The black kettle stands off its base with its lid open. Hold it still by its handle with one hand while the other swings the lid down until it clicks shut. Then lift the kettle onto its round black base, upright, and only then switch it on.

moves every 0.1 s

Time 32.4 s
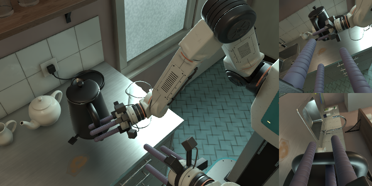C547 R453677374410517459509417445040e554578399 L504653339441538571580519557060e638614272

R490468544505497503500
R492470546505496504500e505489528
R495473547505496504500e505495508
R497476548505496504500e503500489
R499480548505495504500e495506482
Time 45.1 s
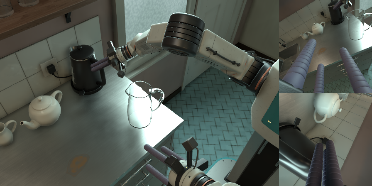C547 R440688465412546490495470405010e528598403 L505653339441538571580519557060e638614272

R473528493512512488500
R474531495511512487500
R474535498509511485500
R475536500508510484500
R478532503506508485500e488510511
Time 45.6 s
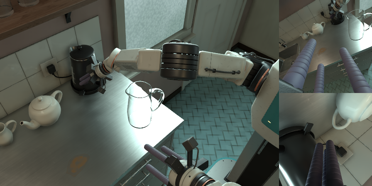C547 R425708463428568516471492405010e526611389 L505653339441538571580519557060e638614272

R482528505504506487500
R487521505503505490500
R492513504502503493500
R497506502501502496500
R500501500500501499500
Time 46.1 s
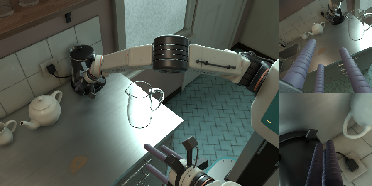C547 R419717465440577524464501407010e521612398 L505653339441538571580519557060e638614272

hold
hold
hold
hold
hold
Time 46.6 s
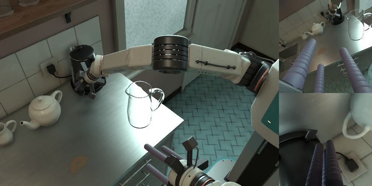C547 R419717465440576524464501407010e521612398 L505653339441538571580519557060e638614272

R503499499
hold
hold
hold
R501502501
R501505501
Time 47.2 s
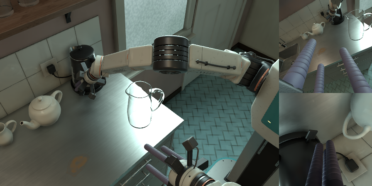C547 R419717464440576524464501407010e521612398 L505653339441538571580519557060e638614272

R501510501
R501514501
R501514501
R502513501
R502511500
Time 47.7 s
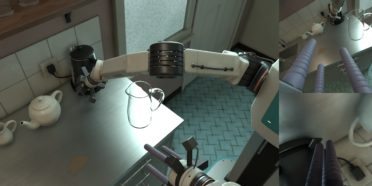C547 R419724465440576524464501407010e518618398 L505653339441538571580519557060e638614272

R502509500
R502507500
R501504500
hold
R501501500499500500500
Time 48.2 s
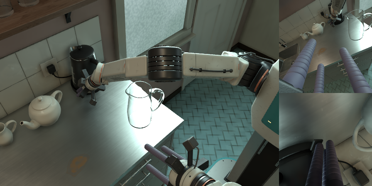C547 R419728465440576524464501407010e517621398 L505653339441538571580519557060e638614272

hold
hold
R502496500
R504490499500500500512
R506480497
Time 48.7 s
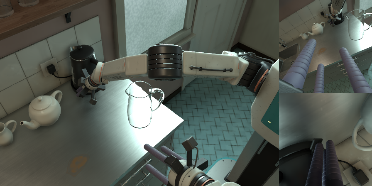C547 R419727465440577523464500407010e517619398 L505653339441538571580519557060e638614272

R507471493500500500531
R509465486
R510463480500500500520
R510463473
R510465469
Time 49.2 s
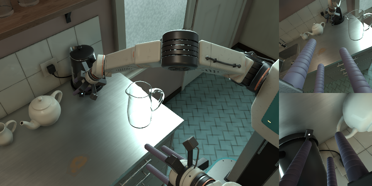C547 R423709456440576523464500407060e528605393 L505653339441538571580519557060e638614272

R509469471
R508474475
R507481482
R505487489
R503494495
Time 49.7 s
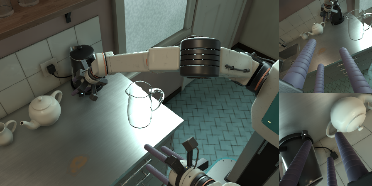C547 R426696444440577523464500407060e538602381 L505653339441538571580519557060e638614272

hold
hold
hold
hold
hold
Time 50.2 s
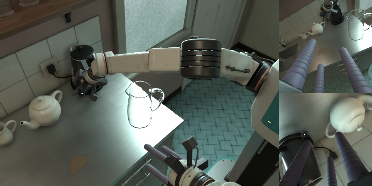C547 R426696443440577523464500407060e538602381 L505653339441538571580519557060e638614272

hold
R501498500
hold
hold
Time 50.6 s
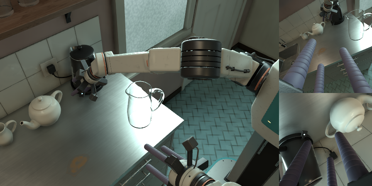C547 R426696443440577523464500407060e538602380 L505653339441538571580519557060e638614272

hold
hold
hold
hold
hold
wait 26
done
